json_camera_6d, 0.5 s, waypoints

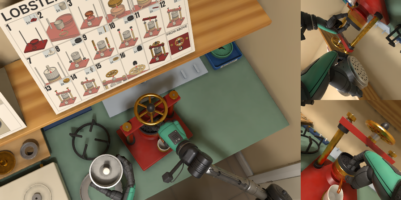R 31 112 1098, -26 -2 97, -53 -83 -16, 17, tips 15 31 124, 23 63 125, 6 63 125, -10 41 57, -22 41 52. L -135 222 957, -72 -69 -1, -67 70 -25, 96, tips 15 8 124, 21 -104 125, 4 -102 126, -12 -102 123, -28 -105 101. Base. Camera 1191, 1 -32 -95
{"right": {"position": [0.031, 0.112, 1.098], "rotation": [-0.809, 0.550, -0.206, -0.527, -0.835, -0.161], "gripper": 0.017, "thumb": [0.015, 0.031, 0.124], "index": [0.023, 0.063, 0.125], "middle": [0.006, 0.063, 0.125], "ring": [-0.010, 0.041, 0.057], "little": [-0.022, 0.041, 0.052]}, "left": {"position": [-0.135, 0.222, 0.957], "rotation": [-0.177, 0.173, 0.969, -0.669, 0.700, -0.248], "gripper": 0.096, "thumb": [0.015, 0.008, 0.124], "index": [0.021, -0.104, 0.125], "middle": [0.004, -0.102, 0.126], "ring": [-0.012, -0.102, 0.123], "little": [-0.028, -0.105, 0.101]}, "base": [0.000, 0.000, 0.000]}

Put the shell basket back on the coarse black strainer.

{"right": {"position": [0.034, 0.110, 1.083], "rotation": [-0.809, 0.548, -0.213, -0.523, -0.836, -0.164], "gripper": 0.023, "thumb": [0.015, 0.028, 0.124], "index": [0.023, 0.065, 0.126], "middle": [0.006, 0.066, 0.126], "ring": [-0.010, 0.040, 0.063], "little": [-0.022, 0.040, 0.059]}, "left": {"position": [-0.135, 0.221, 0.956], "rotation": [-0.174, 0.175, 0.969, -0.676, 0.695, -0.246], "gripper": 0.081, "thumb": [0.013, -0.031, 0.126], "index": [0.020, -0.085, 0.129], "middle": [0.004, -0.083, 0.126], "ring": [-0.012, -0.093, 0.124], "little": [-0.028, -0.105, 0.101]}, "base": [0.000, 0.000, 0.000]}
